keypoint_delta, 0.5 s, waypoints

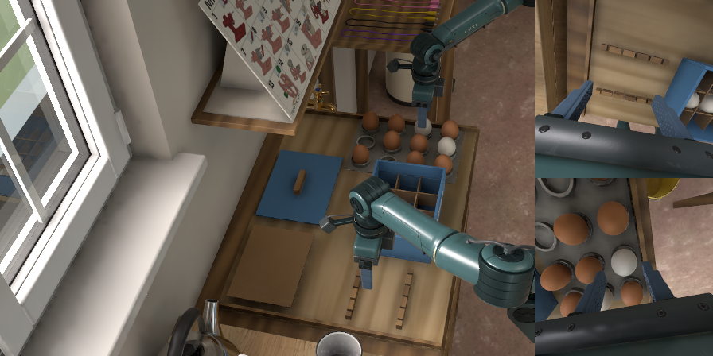R 244 1345 1465, 0 100 1, 29 0 96, 53. L 68 1288 965, 0 100 0, 28 0 96, 86. Base. Camera 1428, -8 72 69, 99 11 0

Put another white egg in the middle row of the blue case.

R501524501498500498498500498 L499500499502499501502501501 B500500500
